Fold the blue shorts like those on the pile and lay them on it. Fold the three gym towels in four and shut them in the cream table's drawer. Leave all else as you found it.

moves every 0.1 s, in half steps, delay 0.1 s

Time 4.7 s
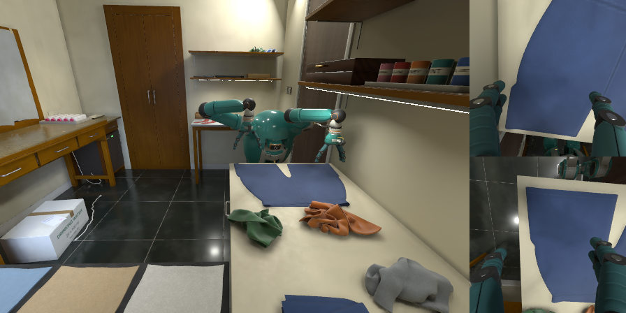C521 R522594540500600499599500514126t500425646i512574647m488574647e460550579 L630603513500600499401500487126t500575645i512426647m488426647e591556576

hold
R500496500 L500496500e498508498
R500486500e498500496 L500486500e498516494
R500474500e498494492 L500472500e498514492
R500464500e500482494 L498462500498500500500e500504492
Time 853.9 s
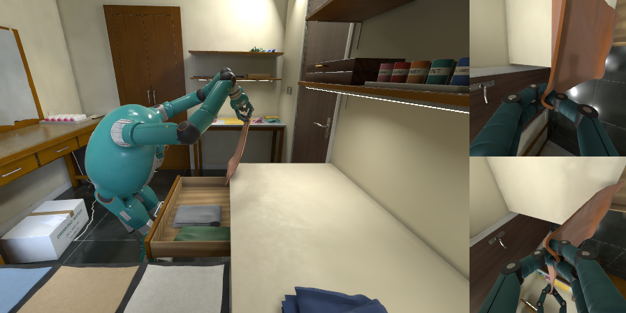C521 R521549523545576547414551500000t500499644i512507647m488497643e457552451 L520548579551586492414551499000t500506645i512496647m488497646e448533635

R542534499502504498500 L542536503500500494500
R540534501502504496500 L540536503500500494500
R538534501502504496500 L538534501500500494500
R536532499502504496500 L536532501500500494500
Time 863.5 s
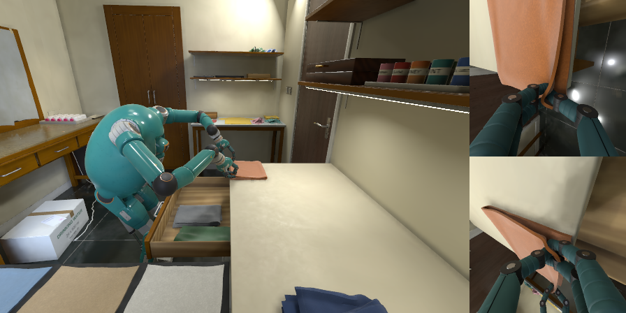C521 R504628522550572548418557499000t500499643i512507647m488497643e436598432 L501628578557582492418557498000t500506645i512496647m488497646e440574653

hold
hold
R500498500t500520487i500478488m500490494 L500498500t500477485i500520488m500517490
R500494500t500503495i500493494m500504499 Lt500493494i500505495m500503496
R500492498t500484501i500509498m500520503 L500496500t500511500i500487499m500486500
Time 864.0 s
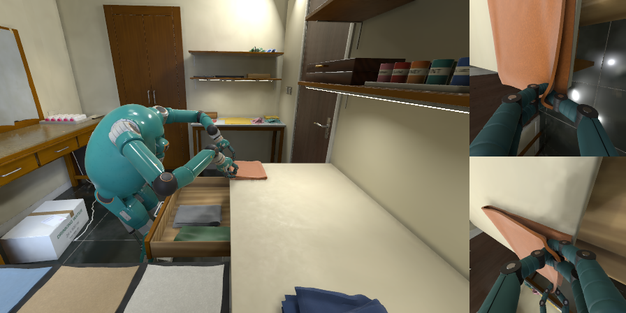C521 R504628523550572548418557499000t500499643i512507648m488498643e436598432 L501628579557582492418557498000t500506645i512496647m488497646e440574653

R500490498t500477502i500515499 Lt500518501i500481500m500481501
Rt500475504i500517500m500524504 Lt500521502i500480501m500479502
Rt500485502i500511501m500515502 Lt500512501i500488501m500488501
Rt500495501i500505501m500508501 Lt500504500i500496500m500496500
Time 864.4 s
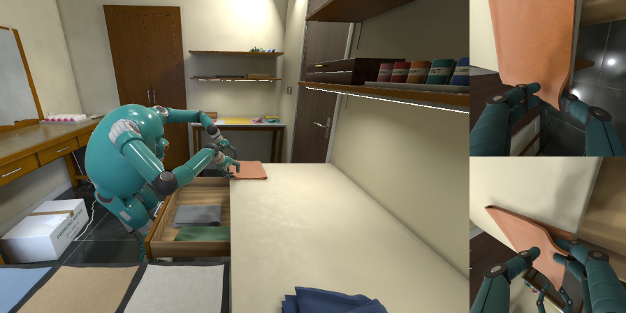C521 R504627522550572548418557499026t500477645i512521646m488519646e436597431 L501628579557582492418557498027t500523645i512478646m488478647e440573653

R500500502t500501500m500502500 Lt500502501
L500500498i500501500m500501500
Rt500501500
hold
Ri500503501
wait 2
R488500492 L488500504
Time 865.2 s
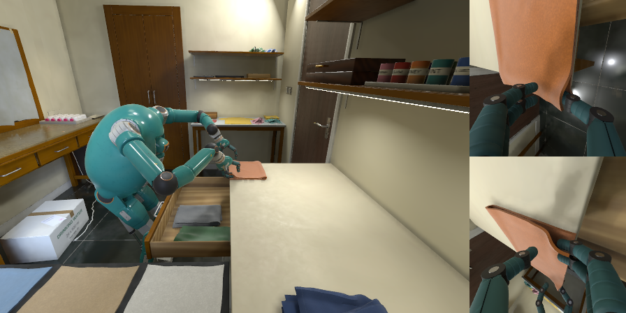C521 R504626522550572548418557499030t500476646i512522646m488523646e436597431 L501628579557582492418557498030t500524645i512477647m488477647e440573653

R476500485 L474500509e490490514
R470500481 L470498511
R470500481 L472496511
R472494481i500503500 L472492513t500499500
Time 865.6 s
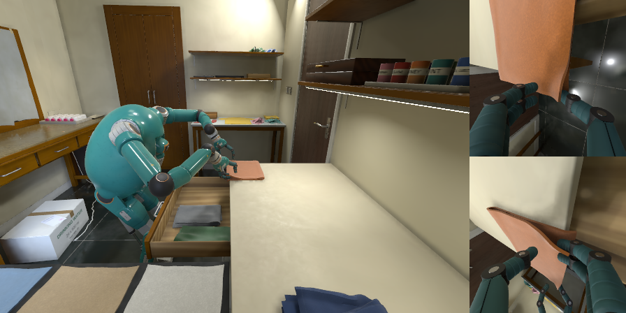C521 R499626519550572547418557499030t500476646i512523647m488523646e433597428 L496627580557582492418557499031t500525646i512477647m488477647e438572655

R474490481i500501500 L470490515
R474486481i500499500 L470490513
R474486481i500498500 L470488513
R475488479 L472488515
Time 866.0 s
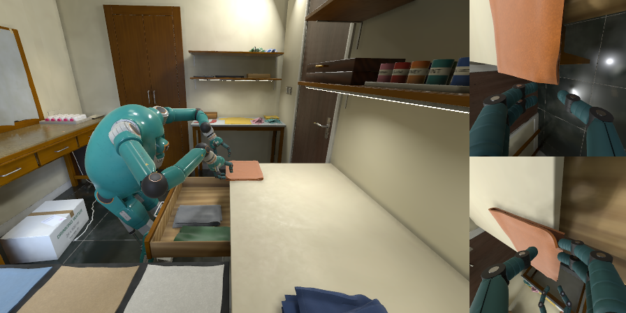C521 R493624515550572548418557499031t500476646i512524647m488523646e429594423 L490625583557582492418557498030t500524646i512477647m488477647e434570659

R476490481 L474488515
R484494490 L484494508
L494498502
hold
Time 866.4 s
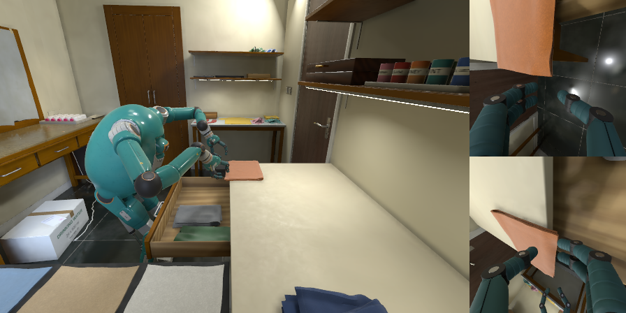C521 R489622512550572548418557499030t500476646i512523647m488523646e425591419 L485623586557582492418557498030t500524646i512477647m488477647e431568662

hold
R500492500t500496500i500504500m500504500 L500492500508512498500t500504500i500496500m500496500
R500482500t500488500i500512500m500513500 L502482500516522496500t500512500i500488500m500488500
R502478502t500483500i500517500m500517500 L502478500518526496500t500517500i500483500m500483500
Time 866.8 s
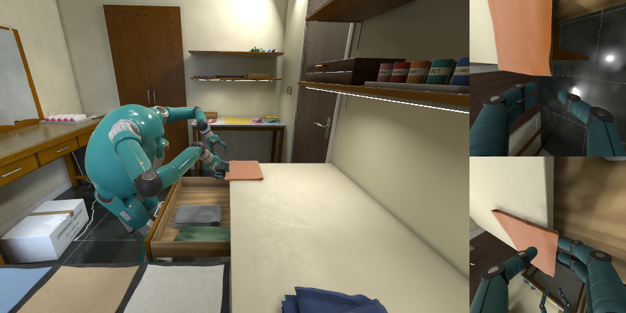C521 R489621512550572548418557499034t500474646i512525647m488525646e426591419 L485622586558581492419558506034t500526646i512475647m488475647e431567662

R502480502500500498500t500487500 L502480500518526496500
R502482502 L502480500516528496500
R504482502498500498500 L502480500518528496500
R504482504498502496500 L504480500518528494500e498476500
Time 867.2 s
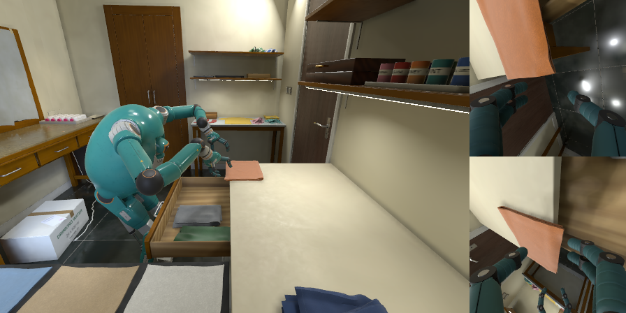C521 R489617513551572548419558499063t500459646i512539647m488539646e427589419 L485618586558581491423558527063t500541646i512461647m488461647e431563663

R502482506 L506480500518528494500
R504482506500500496500 L506482500518528494500
R504484506498500496500 L504484498518526492500
R504484506498502496500e510506508 L506482498518528490500
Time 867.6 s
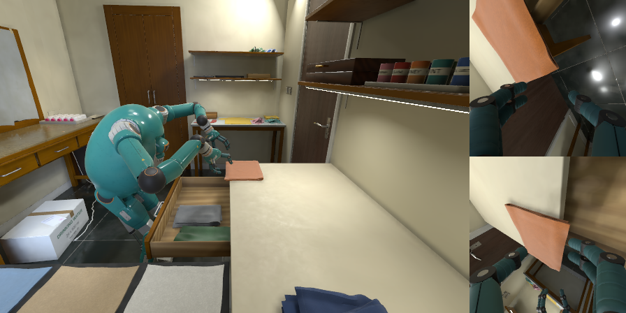C521 R490613514553571547420560499064t500459646i512540647m488540646e429588420 L486614586560579490434556550065t500541646i512460647m488460647e430559663

R504484508500502494500 L506484500518528492500
R506486508498502494500 L506484500520528493500
R508484508498502494500 L508484496520528491500
R506488508498502494500 L508486496520530489500
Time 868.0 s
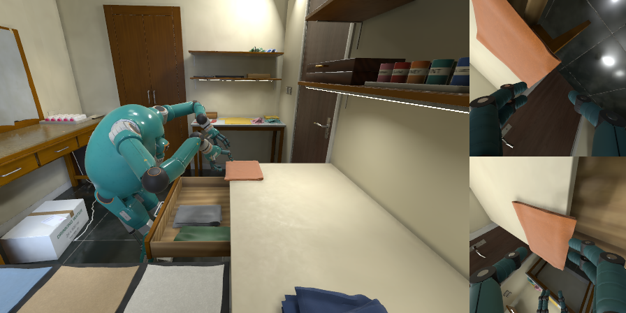C521 R491610515556569545423563500064t500459646i512540647m488540646e431588422 L488610586563577489450551570065t500541646i512460647m488460647e429556663

R506488510498502492500 L508486496520530489500
R506488510498502492500 L508488496520528489500
R506490510498502494500 L508490496520528489500
R508492510498502494500 L510490494520528489500
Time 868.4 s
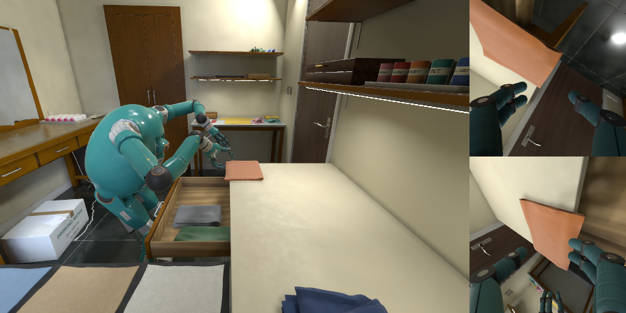C521 R493607517561567543426568500064t500459646i512540647m488540646e433589424 L490607584567573486475541588065t500541646i512460647m488460647e429555664

R508492510498502492500 L510492494522528489500e500490500
R508492510498502492500 L510494494522528487500e500488498
R506494510498502492500 L510492492522528487500
R508494512498502492500 L508494490522528487500
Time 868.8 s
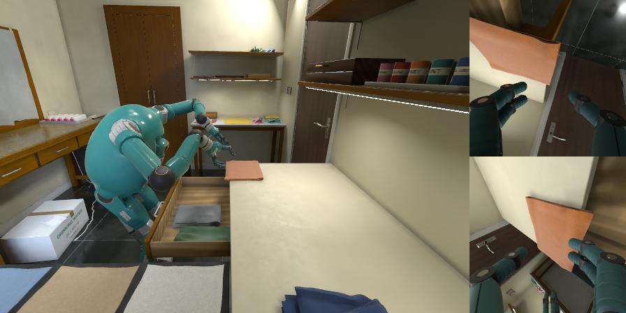C521 R494605519565564541430571500064t500459646i512540647m488540646e436589426 L492605583571569484495528596065t500541646i512460647m488460647e429553664

R508496512498502492500 L508496490522528487500
R508498510498502492500 L510498490524526485500
R508498510498502492500 L510498490524526485500
R508498510498502492500 L510500488524526485500
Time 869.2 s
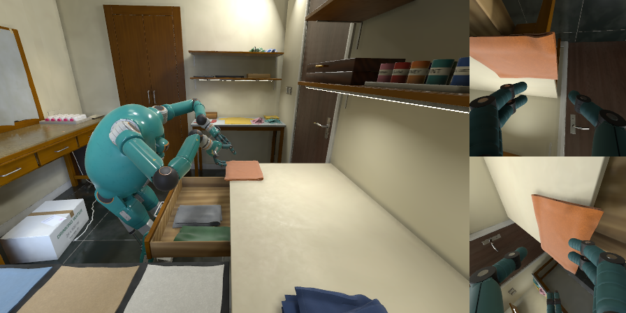C521 R496604522570560539435576500064t500459646i512540647m488540646e437591429 L494604581575564480520507598065t500541646i512460647m488460647e429552663

R508500512498502492500 L510500488524526485500
R506502512498502492500 L510502486526524485500
R506502510498502492500 L510500486526524485500
R508500508498502492500 L508500488524524485500
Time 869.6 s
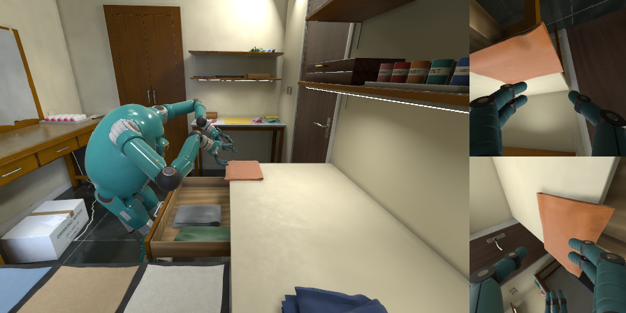C521 R498604524574556537439580500064t500459646i512540647m488540646e439593432 L496604578578559478537485592065t500541646i512460647m488460647e431553662

R508500510498502492500 L508500488524524485500
R506500510498502492500 L508502486526522485500
R506500510500502492500 L508500486526522485500
R506502508500502494500 L508500486526522485500
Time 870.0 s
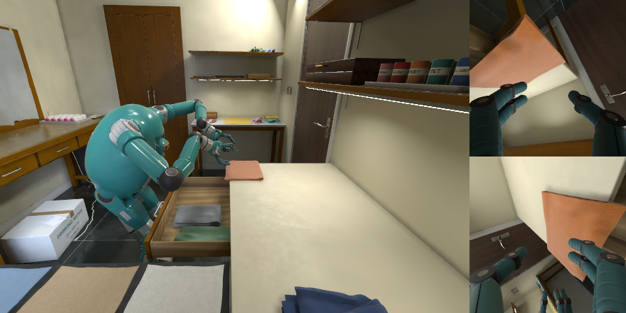C521 R500604526578552535444583500064t500459646i512540647m488540646e440595435 L498604575581554475549463579065t500541646i512460647m488460647e433554660

R506502508498502494500 L508500488526520485500
R506500508498502494500 L506502488526520487500e510492490
R506500506498502494500 L506502488528520487500e512492486
R504500506 L506500488528520487500e510490490
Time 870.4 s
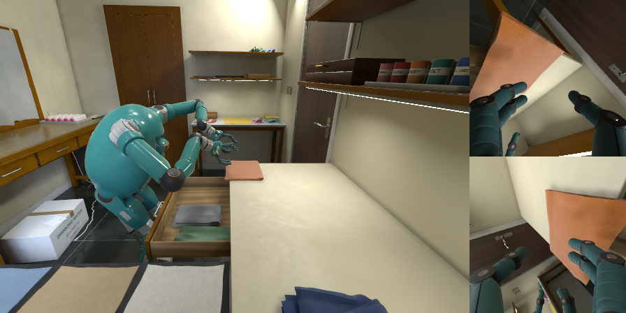C521 R501604528580549534448585500064t500459646i512540647m488540646e441596437 L500604572582550473555443561065t500541646i512460647m488460647e435553658

R504500506500500496500 L506500490526518487500
R504500506500500496500 L506498490526518487500
R504502506498502496500 L504500490526518487500
R504500504498502496500 L502500492526516487500
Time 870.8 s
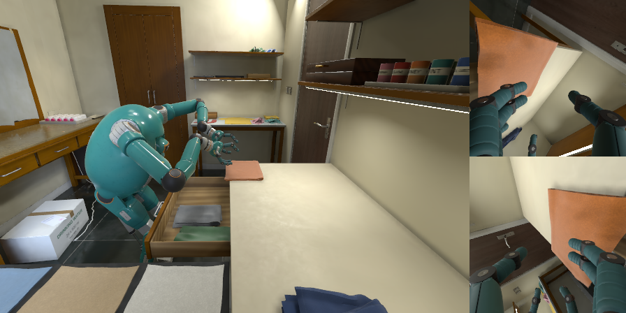C521 R502604529582547533451587500064t500459646i512540647m488540646e442598439 L501604570584547471555426539065t500541646i512460647m488460647e437552656

R502500504 L502502494526516489500
R502500502500500498500 L502500494526516489500
R502500502500500498500 L502500494526516489500
L502500496526514491500
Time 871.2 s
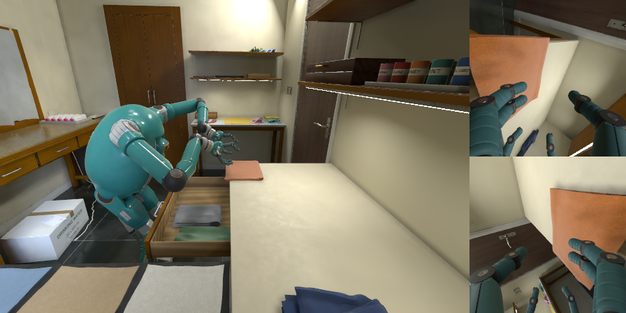C521 R502604530583545532452588499064t500459646i512540647m488540646e442598440 L502604568584545470551415517065t500541646i512460647m488460647e439550654

R500500502 L502500498524514493500
L500500500514508494500
hold
L500500500500500500500
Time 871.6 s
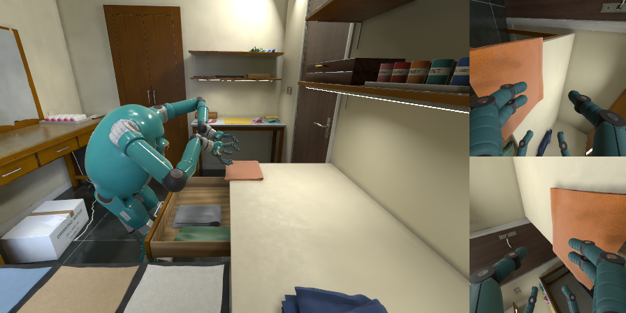C521 R502604530583545532452588499064t500459646i512540647m488540646e442598440 L502604568585544470547412501065t500541646i512460647m488460647e439549653

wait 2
B500501498
B499505496
B498509493
B497512489
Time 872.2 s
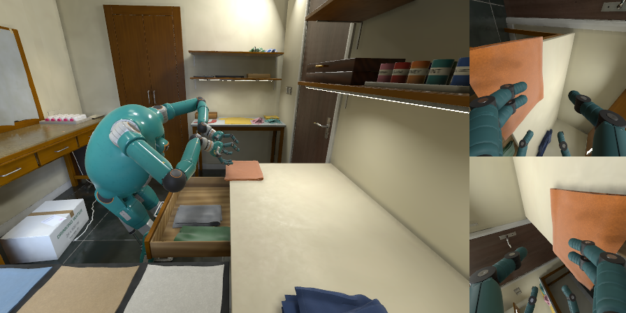C521 R502604530583545532452588500064t500459646i512540647m488540646e442598441 L502604568584544470547412501065t500541646i512460647m488460647e440549654

B497516486
B497519484
B496522481
B495525478
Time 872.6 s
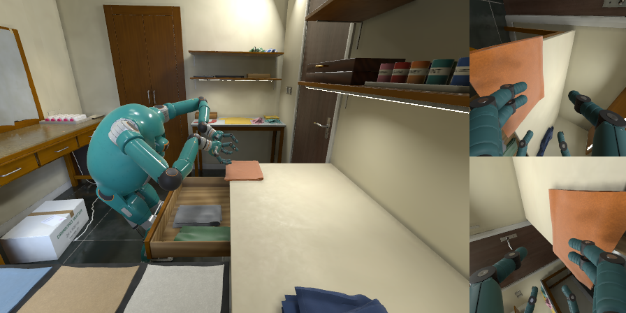C521 R500604531585545529453588502064t500459646i512540647m488540646e436598444 L502604569583544467547412499065t500541646i512460647m488460647e443549657

B495528476
B494530474
B494532472
B494534470
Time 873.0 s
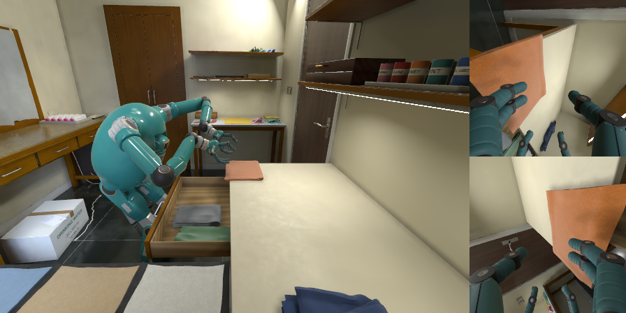C521 R497604533586545522453588505064t500459646i512540647m488540646e427598451 L501604571580544461547412496065t500541646i512460647m488460647e449549663

B494536469
B493536468
B493538467
B493538467
